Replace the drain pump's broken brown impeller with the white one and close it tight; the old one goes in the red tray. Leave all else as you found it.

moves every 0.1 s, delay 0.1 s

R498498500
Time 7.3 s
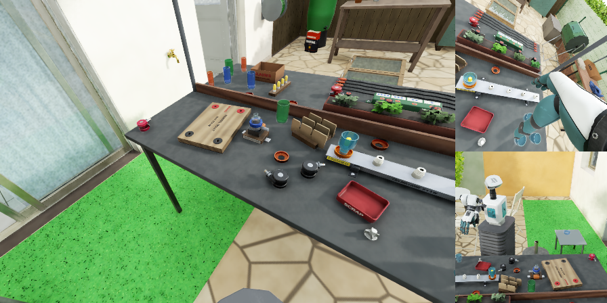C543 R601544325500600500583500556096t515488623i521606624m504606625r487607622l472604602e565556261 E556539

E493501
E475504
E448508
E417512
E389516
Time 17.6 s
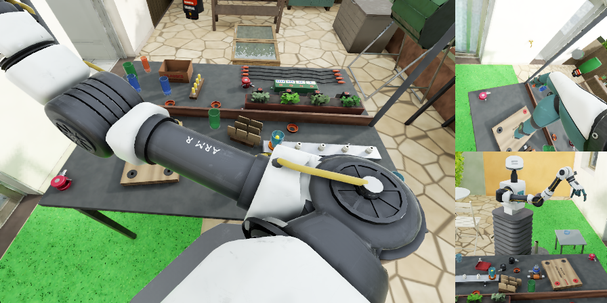C554 R379536331491600503437492577096t515488623i524605624m506606625r490540566l479539560e452550302 E457554

R501500512500509509500
R502501514500510510500
R503501517500511512500
R504501519500512514500
R506500520500513515500
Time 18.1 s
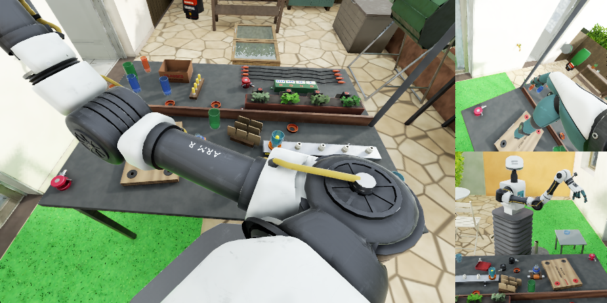C554 R380537339473596506454482587096t515488623i524605624m506606625r490540566l479539560e454558303 E457554

R508500521500514516500
R511500523501515517500
R514500524501516518500
R517500524501517519500
R521500524501517521500
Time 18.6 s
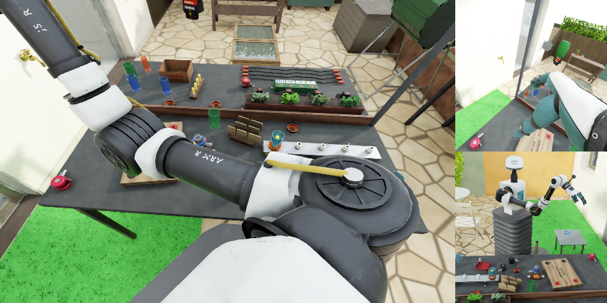C554 R384537352449584516485472595096t515488623i524605624m506606625r490540566l479539560e457571304 E457554

R525502525501518522500
R530505526502519524500
R534509527502519524500
R538513526503519524500
R541516527505520523500
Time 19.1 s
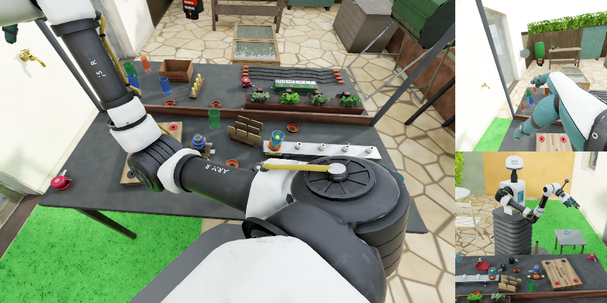C554 R399540366428558538526472592096t515488623i524605624m506606625r490540566l479539560e464589304 E457554

R543519526508520521500
R546520525510520520500
R547519521513518518500
R549518517516516517500
R548515509519513515500
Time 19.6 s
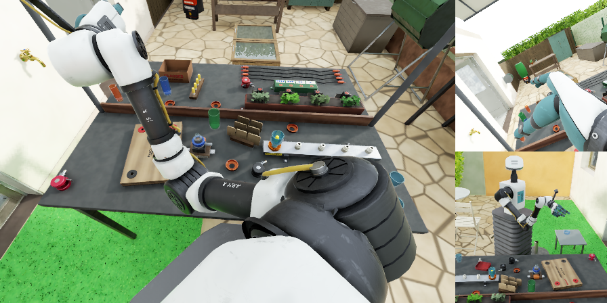C554 R422549380431523568562472573096t515488623i524605624m506606625r490540566l479539560e479610298 E457554

R547512501521510514500
R544509492523507512500
R540508483524503509500
R534505475525498506500
R525499470527494503500
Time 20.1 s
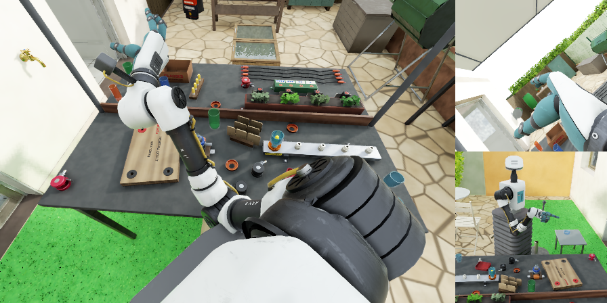C554 R443553376436483575574460554096t515488623i524605624m506606625r490540566l479539560e501626288 E457554

R513493469528491499500
R498491472528490494500
R484492476527489488500
R474497481525488484500
R468505484522487480500
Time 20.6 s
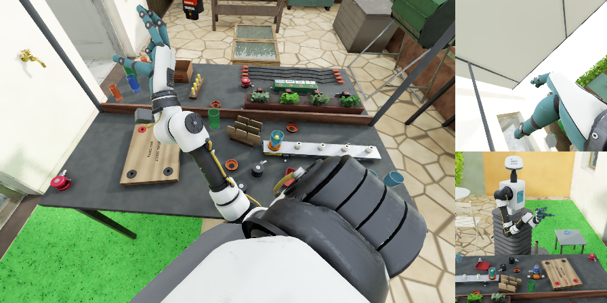C554 R441549363421463549558429541096t515488623i524605624m506606625r490540566l479539560e512630284 E457554

R466514487518487476500e504498510
R466523490514487474500e504498510
R467531493510488471500
R471540497507489470500
R476546502503491468500
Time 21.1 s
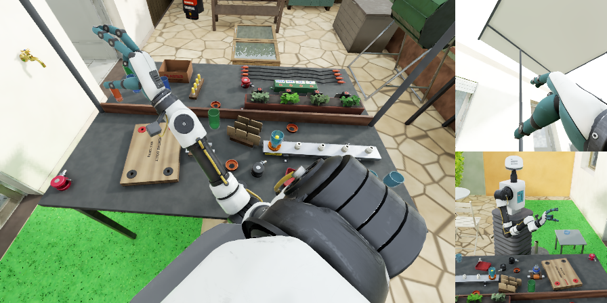C554 R424564358403496524512405530096t515488623i524605624m506606625r490540566l479539560e513629288 E457554

R482551506499494468500
R489554509496496467500
R496556512494499468500
R504556515492501468500
R510554516490504469500
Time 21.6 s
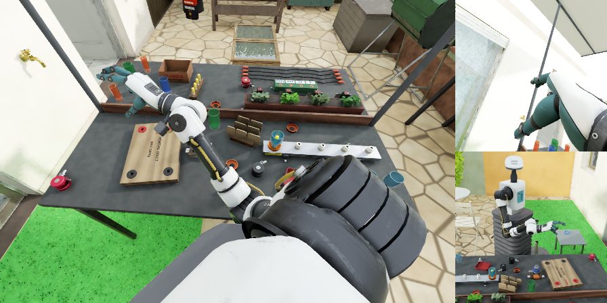C554 R420593363414548516460416536096t515488623i524605624m506606625r490540566l479539560e514628292 E457554

R517552517489507470500
R522548517488509472500
R526543516488511474500
R530538515489512476500
R532533514490513478500
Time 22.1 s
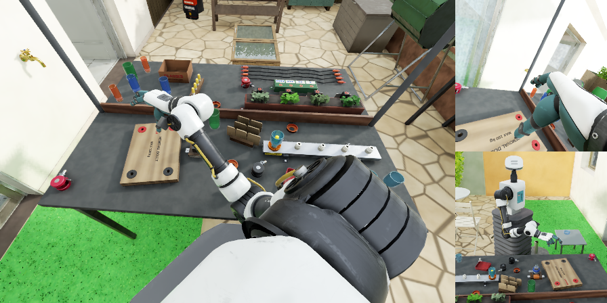C554 R432618372447584512435451558096t515488623i524605624m506606625r490540566l479539560e515627295 E457554

R533529513490514479500
R533525511491515481500
R533520509492515483500
R532517507493514484500
R530513505493513486500
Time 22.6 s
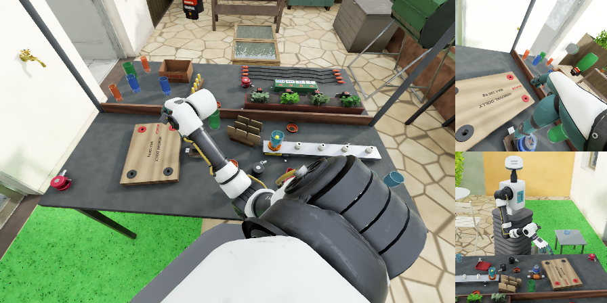C554 R450631377478597507442481579096t515488623i524605624m506606625r490540566l479539560e515626297 E457554

R527510504494512488500
R524507503495512489500
R520505502497510491500
R517503500497509493500
R514502500498507494500
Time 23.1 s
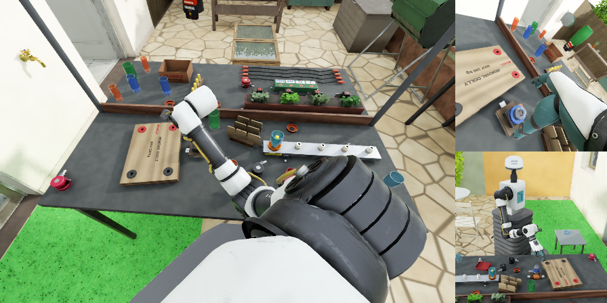C554 R462636379495600502456497590096t515488623i524605624m506606625r490540566l479539560e515626298 E457554

R510501500498505495500
R506500500499503497500
R503499499
hold
hold
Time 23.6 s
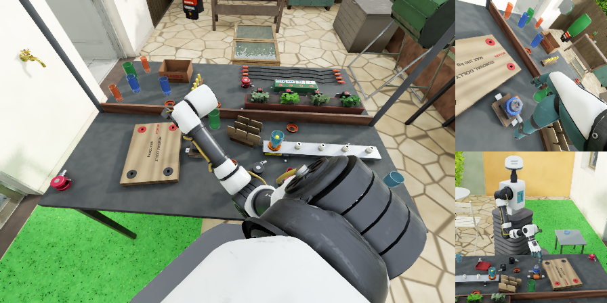C554 R466637379500600500460500592096t515488623i524605624m506606625r490540566l479539560e515626299 E457554

hold
hold
hold
R499497498
R499497497
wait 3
R500506502500505500500t500505501i500493501m500494500
